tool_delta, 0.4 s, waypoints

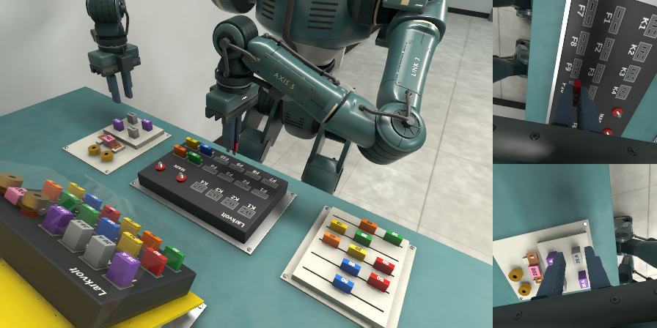R -299 378 746, 0 100 1, 54 0 84, 28. L -7 361 537, 0 100 0, -54 0 -84, 8. Base. Camera 1265, 4 61 79, 100 -7 0

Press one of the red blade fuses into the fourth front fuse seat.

R499500499500500499500 L475499523500499500492 B500500500
